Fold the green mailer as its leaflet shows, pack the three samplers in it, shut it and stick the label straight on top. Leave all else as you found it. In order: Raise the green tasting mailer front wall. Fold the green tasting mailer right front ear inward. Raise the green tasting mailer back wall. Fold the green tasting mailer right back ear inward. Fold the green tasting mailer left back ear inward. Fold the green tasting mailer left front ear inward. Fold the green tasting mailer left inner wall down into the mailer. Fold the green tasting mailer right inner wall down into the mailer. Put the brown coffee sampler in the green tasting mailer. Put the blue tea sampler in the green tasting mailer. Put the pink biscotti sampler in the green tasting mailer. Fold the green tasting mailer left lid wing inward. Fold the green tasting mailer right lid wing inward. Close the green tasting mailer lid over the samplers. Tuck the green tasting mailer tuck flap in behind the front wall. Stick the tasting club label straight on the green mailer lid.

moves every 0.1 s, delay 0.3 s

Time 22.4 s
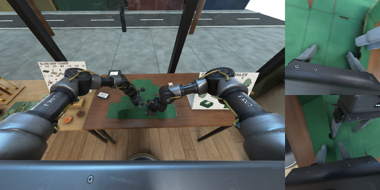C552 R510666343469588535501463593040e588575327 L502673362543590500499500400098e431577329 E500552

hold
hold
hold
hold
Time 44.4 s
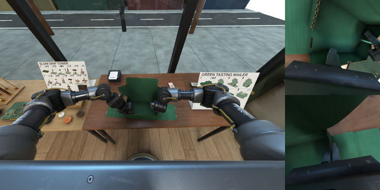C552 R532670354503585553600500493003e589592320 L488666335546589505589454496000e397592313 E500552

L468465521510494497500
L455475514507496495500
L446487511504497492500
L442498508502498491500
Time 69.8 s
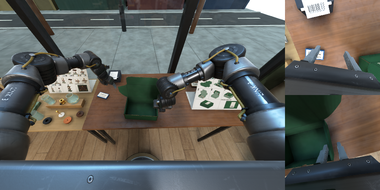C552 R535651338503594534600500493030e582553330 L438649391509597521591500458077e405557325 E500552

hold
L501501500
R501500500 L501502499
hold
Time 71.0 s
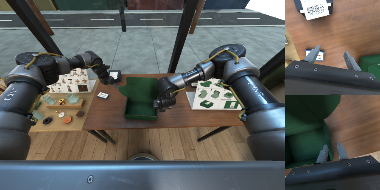C552 R535651338503594535600500493030e582553330 L438649391509597522591501458077e406557326 E500552

R503501501 B522499445
R502500500500501501500 B526498435
L501500500 B529498427
R501500500 B532497419
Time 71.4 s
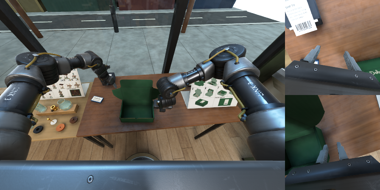C552 R535651338503594535600500493030e581553330 L439650392509597522591501458077e405558323 E500552

L502500501 B534496413
B536496411
B538496409
B539496409
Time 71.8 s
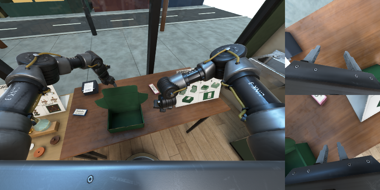C552 R536651338503594535600500492030e580553331 L439650392509597522591501458077e404558322 E500552

B538495409
B537495412
B536496416
B535496424
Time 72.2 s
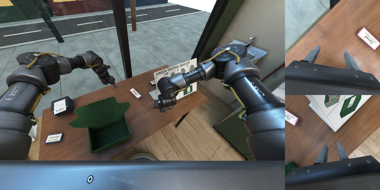C552 R536651338502594535600501492030e583553330 L439650392509597521591501458077e407558326 E500552

B533496427
B529497435
B526497444
L499499498 B522497454
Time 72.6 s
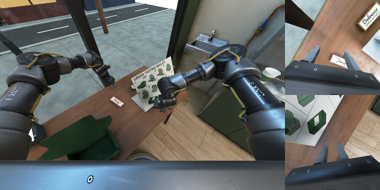C552 R536651338502594535600501492030e580553330 L439650392509597521591501458077e404558322 E500552

R499499499 B517498463
L498499498 B513498472
R498499499 L498499498 B509498482
L498499499 B504498490
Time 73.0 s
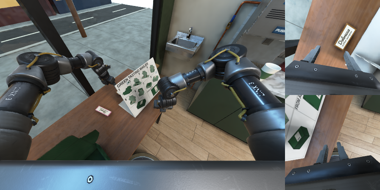C552 R535651338502594534600501492030e581553330 L439650391509597521591501458077e405558324 E500552

R499500499 L498499499
hold
R499499499
hold
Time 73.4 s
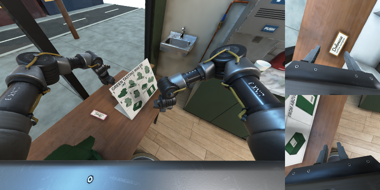C552 R535651338502594534600501492030e583553329 L438650391509597521591501458077e406557326 E500552

hold
hold
hold
hold
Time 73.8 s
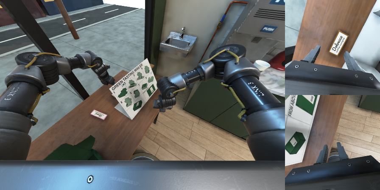C552 R535651338502594535600501492030e583553330 L438649391509597522591501458077e406557326 E500552

L512518498496513502500 B500500500
L523536497493524503500
L523549497494521503500
L511547500
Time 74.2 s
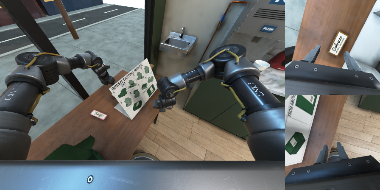C552 R535651338502594535600501492030e583553330 L438650391509597521590501457077e406557326 E500552

L503541499500502501500
L499529499500500500491
L499515499
hold
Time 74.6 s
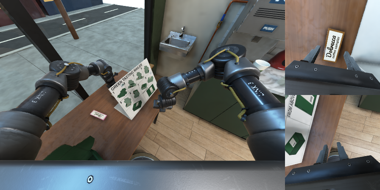C552 R535651338502594535600501492030e582553329 L445668390510599512578500438077e421568328 E500552

L501500501
L500500500500500500491
hold
L499500500500500500491
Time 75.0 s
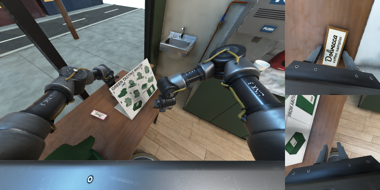C552 R535651338502594535600501492030e582553330 L445674390510599512578500438068e426575328 E500552

hold
L500499500500500500491
hold
L500498500
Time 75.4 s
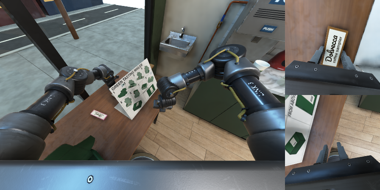C552 R535651338502594535600501492030e583553330 L445674390510599512578500438055e427575328 E500552

L500488500
L500475500
L500459500
L500454499
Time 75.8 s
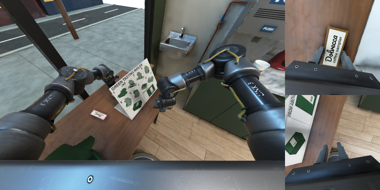C552 R535651338502594535600501492030e583553330 L445674390510599512578500438054e426575328 E500552

L500465500
L500486499
hold
hold
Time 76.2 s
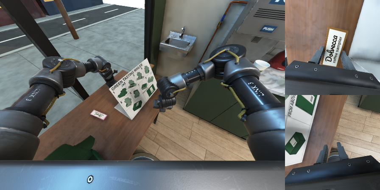C552 R535651338502594535600501492030e583553330 L445658391510599513578500438054e419564329 E500552

hold
hold
hold
L500498499
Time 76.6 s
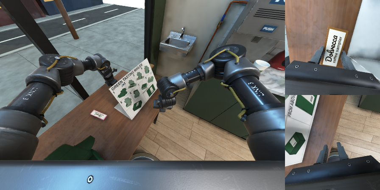C552 R535651338502594535600501492030e583553330 L445657390510599512578500438054e418562329 E500552

hold
L499499500
hold
hold
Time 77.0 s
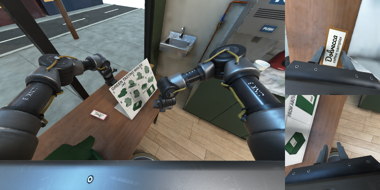C552 R535651338502594535600501492030e583553330 L445656390510599512578500438054e418561329 E500552

hold
R518489498497496500521 L489483496500491500500
R537479496493492499540 L477467493500482500500
R548472495492489499540 L470456491501477500500
R545474494492490500532 L474459490500478500500
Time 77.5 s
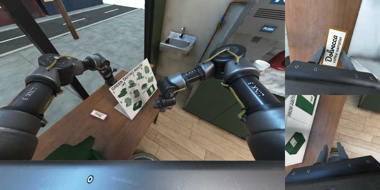C552 R535651338502594535600501492030e583553330 L445656390510599512578500438054e418561329 E500552

R530483496495493500500 L482473494500485500500
R511494499
L498501500
hold
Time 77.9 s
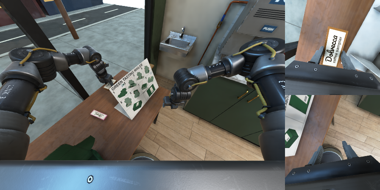C552 R551641337499597525600499505069e604545324 L435642387506599515592500462054e404552326 E500552

hold
hold
R501499499
R501499499 L501499500
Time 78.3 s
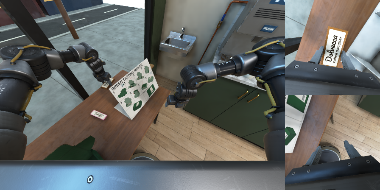C552 R554640336499597524600499507073e609544321 L433640386506599515594500466054e403551324 E500552

R500499499 L501500500
hold
hold
hold
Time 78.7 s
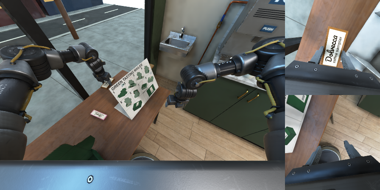C552 R554640336499597524600499507073e608544322 L433639387505599515594500466054e403551325 E500552

B499500502
B497500509
B493500519
B490500529
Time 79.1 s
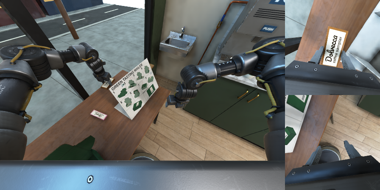C552 R554640336499597524600499507073e608543322 L433639386505599515594500466054e403551325 E500552

R498499499 L497499498 B486500538
R498499499 B483499547
B479499556
R499499499 L499499499 B477499563
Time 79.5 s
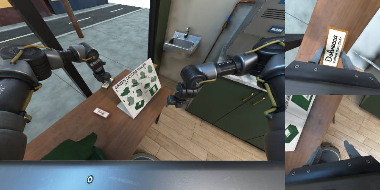C552 R554640336499597524600500507073e608543321 L433640386505599515594500466054e402551324 E500552

B475499569
B473498575
R500500500 L500499499 B471498581
B470498582
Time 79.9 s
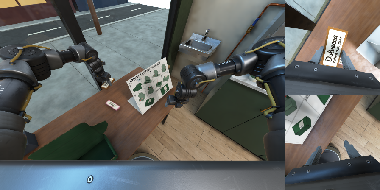C552 R554640336499597524600499507073e608544321 L433640386505599515594500466054e402551324 E500552

R499499499 B470498584
B470497586
L500499499 B470497585
B470498583
